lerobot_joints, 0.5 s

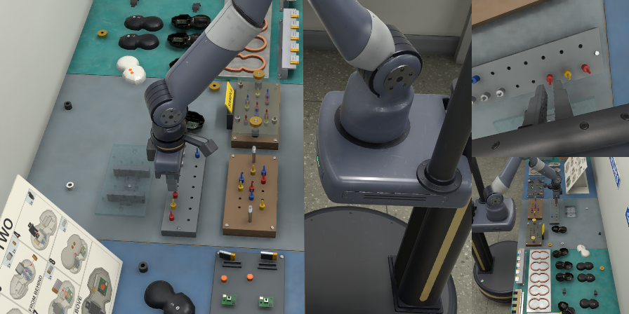R joints -21 46 91 0 43 22, 482 160 870, 1 0 -100, 2 100 0, 12. Torso joints 528. Base. Camera 313 1020 1902, 3 -67 -74, -100 -5 0
{"j1.pos": -20.7, "j2.pos": 45.6, "j3.pos": 91.1, "j4.pos": 0.0, "j5.pos": 42.6, "j6.pos": 21.9, "grip.pos": 11, "t1.pos": 527.9, "forward.pos": 0.0, "left.pos": 0.0, "turn_left.pos": 0.0}

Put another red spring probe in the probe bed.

{"j1.pos": -20.7, "j2.pos": 47.3, "j3.pos": 91.5, "j4.pos": 0.0, "j5.pos": 40.5, "j6.pos": 22.0, "grip.pos": 11, "t1.pos": 527.9, "forward.pos": 0.0, "left.pos": 0.0, "turn_left.pos": 0.0}
